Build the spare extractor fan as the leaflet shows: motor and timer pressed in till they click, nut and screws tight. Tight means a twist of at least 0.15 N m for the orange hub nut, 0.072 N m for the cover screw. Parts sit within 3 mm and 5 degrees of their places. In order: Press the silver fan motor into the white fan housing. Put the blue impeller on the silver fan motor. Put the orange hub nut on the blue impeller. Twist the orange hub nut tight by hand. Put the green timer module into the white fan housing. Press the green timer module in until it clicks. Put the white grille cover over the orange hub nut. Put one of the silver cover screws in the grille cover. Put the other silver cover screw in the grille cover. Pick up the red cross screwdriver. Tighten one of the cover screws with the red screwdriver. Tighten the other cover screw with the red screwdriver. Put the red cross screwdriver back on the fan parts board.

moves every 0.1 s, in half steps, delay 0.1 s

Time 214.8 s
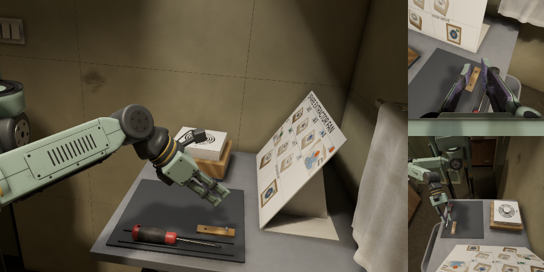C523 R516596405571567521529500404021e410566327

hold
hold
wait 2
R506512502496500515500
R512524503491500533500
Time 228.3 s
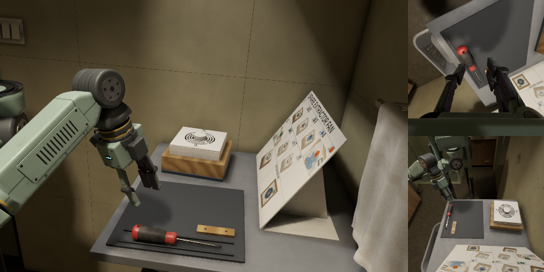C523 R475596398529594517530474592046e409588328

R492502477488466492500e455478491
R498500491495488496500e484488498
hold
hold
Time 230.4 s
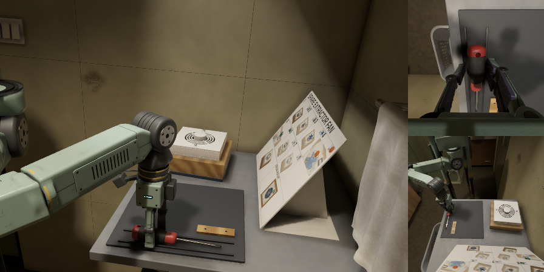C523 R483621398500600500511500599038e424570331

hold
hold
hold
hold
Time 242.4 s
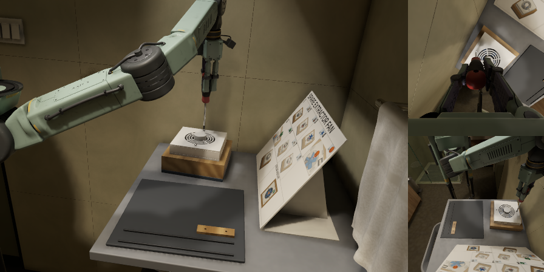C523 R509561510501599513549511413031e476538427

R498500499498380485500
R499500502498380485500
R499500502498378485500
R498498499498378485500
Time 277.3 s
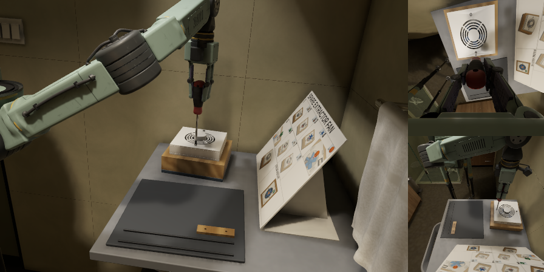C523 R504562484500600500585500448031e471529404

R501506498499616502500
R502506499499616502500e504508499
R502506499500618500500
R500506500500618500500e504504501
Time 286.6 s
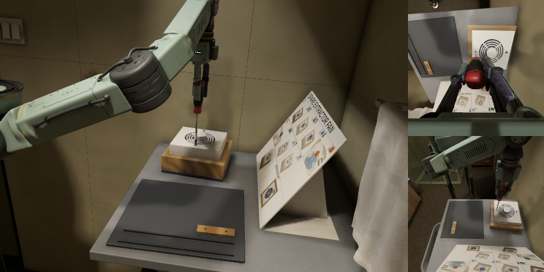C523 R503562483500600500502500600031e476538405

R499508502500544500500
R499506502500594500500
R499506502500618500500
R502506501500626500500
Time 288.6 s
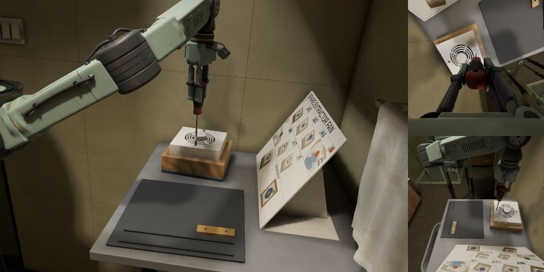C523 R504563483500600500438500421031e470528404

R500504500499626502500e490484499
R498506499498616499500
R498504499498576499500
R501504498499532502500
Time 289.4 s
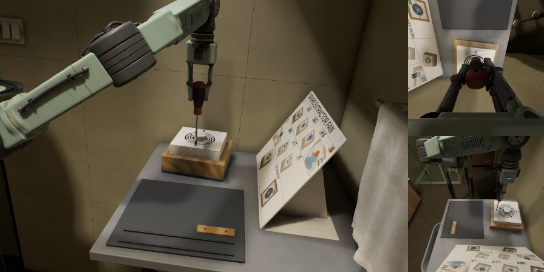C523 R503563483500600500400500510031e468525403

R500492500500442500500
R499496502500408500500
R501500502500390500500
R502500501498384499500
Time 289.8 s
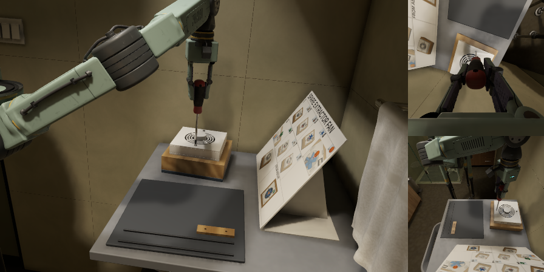C523 R503562483500600500404500472031e470527403

R502500501500382500500
R499500502500382500500
R499500502500386500500e519534507
R499500502500390500500
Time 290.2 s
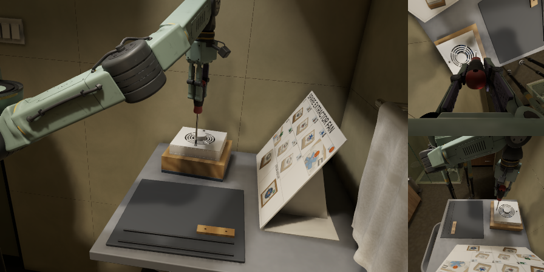C523 R504562483500600500455500411031e473533405

R500506500500428500500
R500512500500478500500
R500508500500532500500
R500504500500572500500
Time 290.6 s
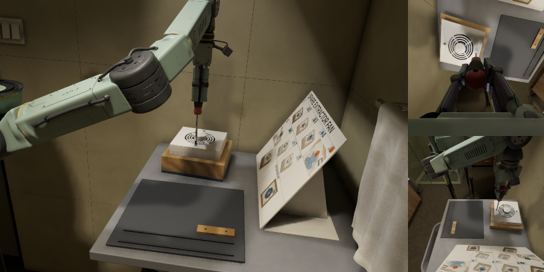C523 R504563484500600500502500400031e475537405

R501504498500590500500
R501504498500594500500
R500504500500580500500
R500504500498570499500
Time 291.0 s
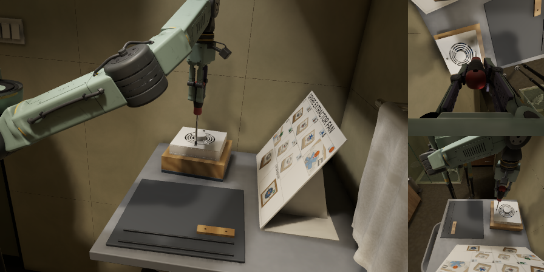C523 R504563483500600501444500417031e473533404

R500504500498562499500
R501504498500556500500
R501504498499536502500
hold
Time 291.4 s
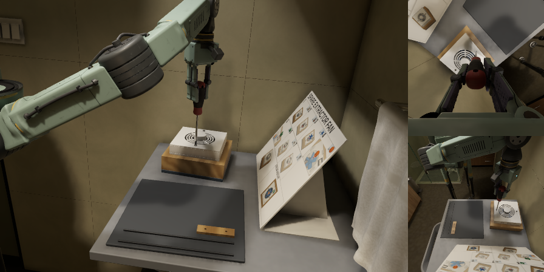C523 R504563483500600500416500446031e471530403

hold
hold
hold
R500500500500494500500
R500494500500480500500e507510506
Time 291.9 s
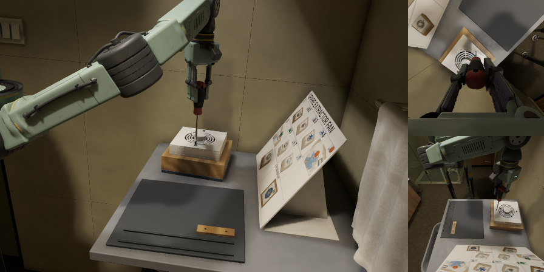C523 R504563483500600500415500448031e471530403

R499494502500442500500
R499498502500408500500
R501500502500390500500
R502500501500384500500
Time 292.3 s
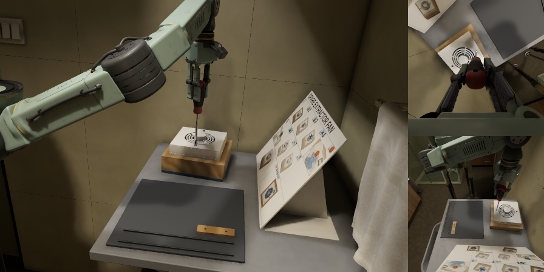C523 R504562483500600500448500414031e474534405

R499500502500386500500
R499500502500384500500
R498500501500384500500e501504502
R500500500500390500500
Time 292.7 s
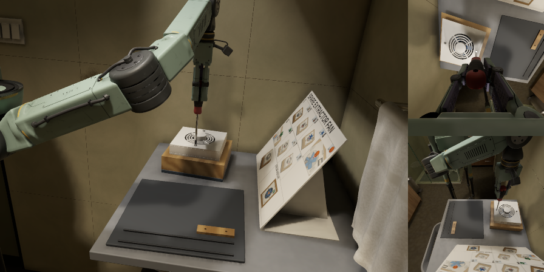C523 R504562484499600500529500404031e476538406

R498504499501432498500
R500510500500478500500
R500510500500524500500
R500508500500556500500
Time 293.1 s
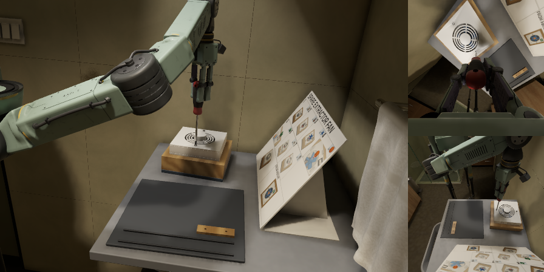C523 R504563484500600500562500422031e476538406

R502508501500572500500
R502508499499574502500
R502508499499570502500
R500508500500564500500
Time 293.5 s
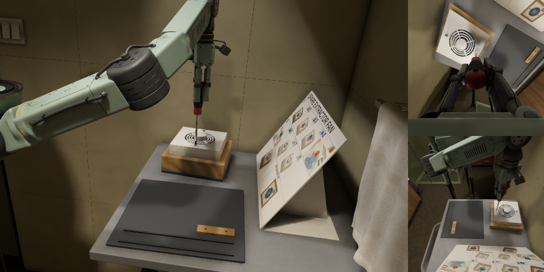C523 R504563484500600500525500403031e475536405

R500508500500562500500
R502508501500558500500e501500498
R502508501499538502500e506508502
R502508501499518502500
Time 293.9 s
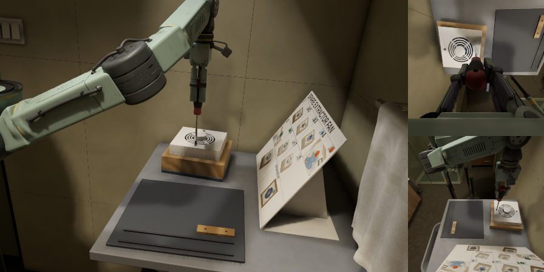C523 R503563483500600500484500401031e473533404

hold
hold
hold
R501484498500504500500
R501466490
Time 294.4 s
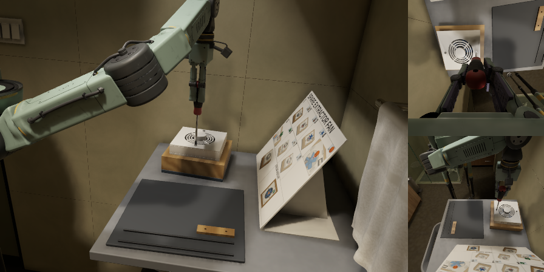C523 R504563484500600500478500403031e474534405

R499466452498502491500
R495474407497500482500
R496498376496496478500
R499524373497494480500e463520373
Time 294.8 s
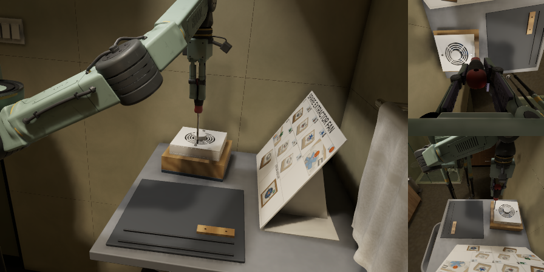C523 R503559474506600500477501403031e471531396

R500530369495494480500
R497526370495496480500
R497524370495496480500
R498526368495494480500
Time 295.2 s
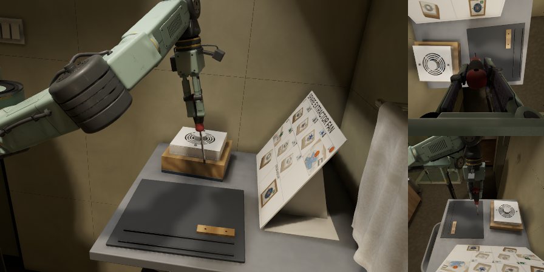C523 R503564444524597498482502402031e457538363

R497526370493494479500
R495526370493496479500e396528398
R497524372495496480500e389534406
R497526379495496480500
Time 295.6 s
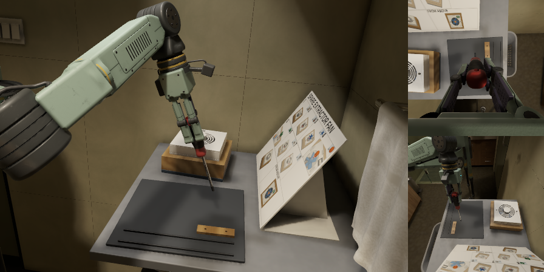C523 R503569421537593496485501401031e443544347

R498536396495496482500
R498546418496496486500
R499560452
R499568481499500498500
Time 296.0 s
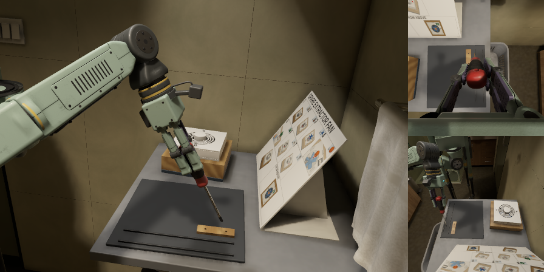C523 R502578398549587495489500401031e422559332

R499562496
R498548499
R492532500501500504500
R485524502502500509500
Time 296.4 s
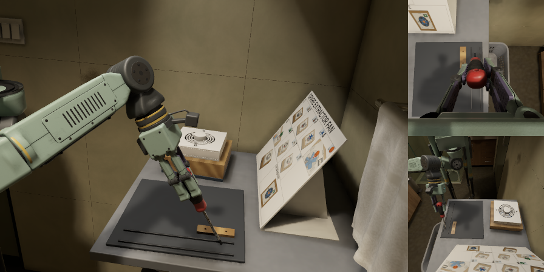C523 R502589396550587494489500401031e421563330

R470528504501500517500
R459536505502500523500
R455542504503500526500
R457548504504500528500
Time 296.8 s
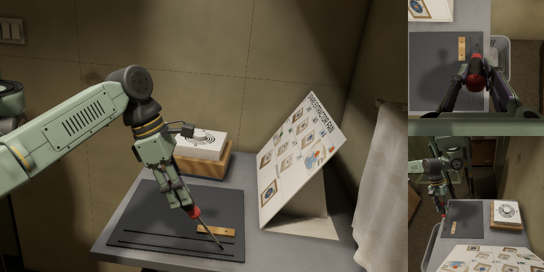C523 R495595397540591495489500401031e420565330

R461554506504500530500
R465556505502500530500
R472556504503500528500
R476558504503500528500
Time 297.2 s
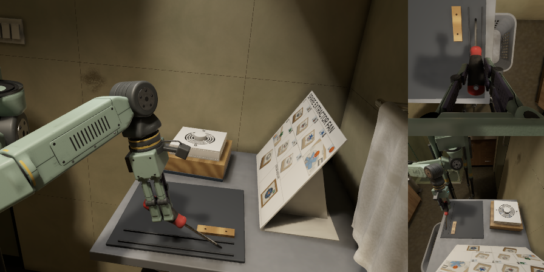C523 R488605398523597497489500401031e421568330

R481560501503500528500e513506504
R487558501503500526500e510490503
R494542500501500517500e511488505
R498526501501500511500
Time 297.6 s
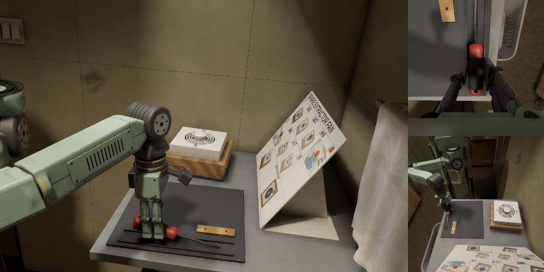C523 R484619398503600500489500401031e424568331

R498512499500500506500
hold
hold
hold
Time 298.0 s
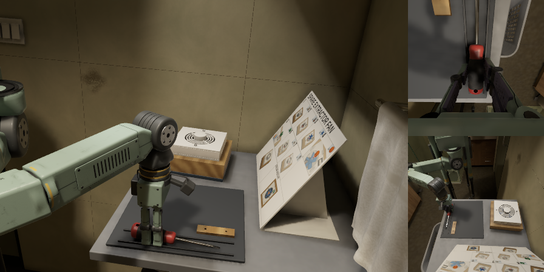C523 R484621398500600500489500401031e424569331

R500500500500500500515
hold
hold
hold
hold
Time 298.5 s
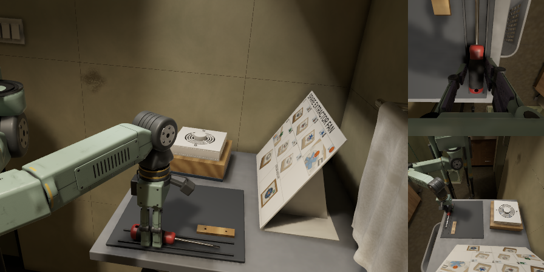C523 R484621398501600500489500401042e424569331

hold
hold
hold
R500484500
R500462500500500500540
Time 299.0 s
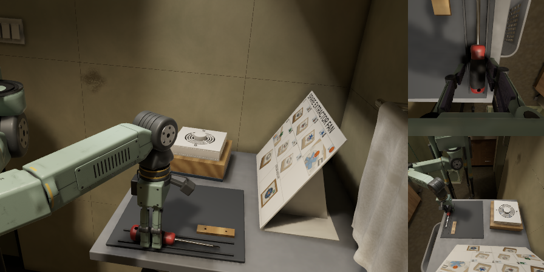C523 R484621398500600500489500401046e424569331

R499434498503496497540
R491412493505488491540
R473398484512466474540
R455394475516444457540e386548468
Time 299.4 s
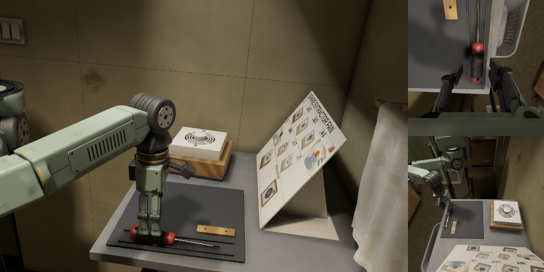C523 R482606398505600502496502400064e417564329

R446400470515434446540e367580471
R448408471510438444540e383590486
R458430478505452454535
R473454484502470470500
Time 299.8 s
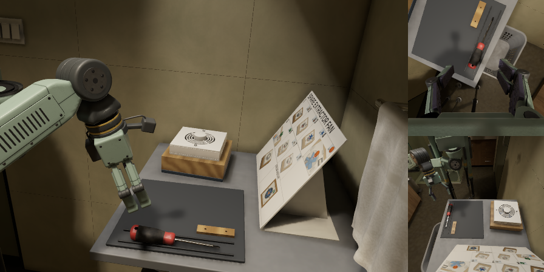C523 R472585392537591520540504408099e394580326

R490482493500486485500
R499494498
R500500500
hold
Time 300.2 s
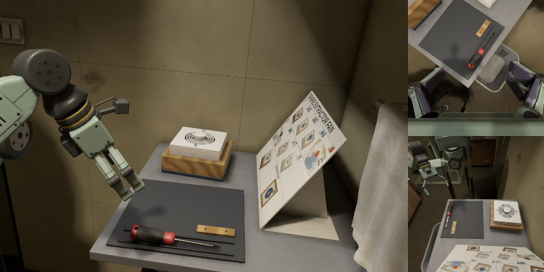C523 R470581391544587524548500412120e391583326

hold
hold
hold
hold
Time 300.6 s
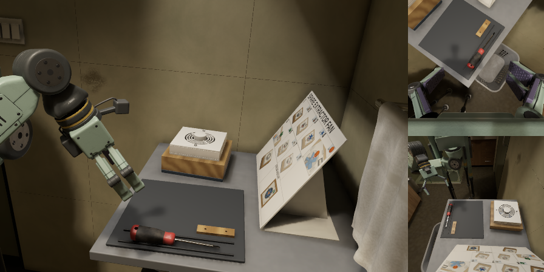C523 R470582391544587524548500412120e391583326

hold
hold
hold
hold
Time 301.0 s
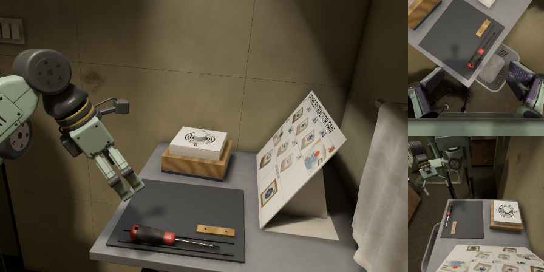C523 R470582391544587524548500412120e391583326

done
